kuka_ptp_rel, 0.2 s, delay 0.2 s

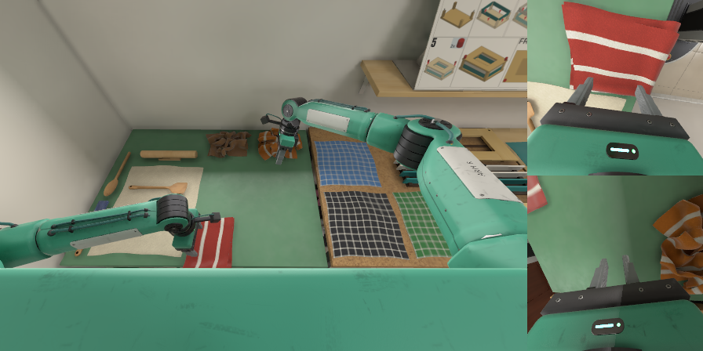R joints 73 19 -93 66 98 -77 -44, 641 -60 882, -25 21 -94, 97 -1 -26, 28. L joints 36 56 -77 131 48 -85 -17, 333 223 837, -1 0 -100, -100 1 1, 80. Torso joints 726. Base. Head 0 55. Camera 127 1 1506, 57 0 -82, 0 -100 0

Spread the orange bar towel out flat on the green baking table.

R: PTP_REL {A1 0.51, A2 0.70, A3 -0.57, A4 1.02, A5 -2.01, A6 1.04, A7 0.13}
R: GRIP(40.8)
L: PTP_REL {A1 2.88, A2 -2.14, A3 3.01, A4 -0.70, A5 4.60, A6 -3.18, A7 3.17}
L: GRIP(73.0)
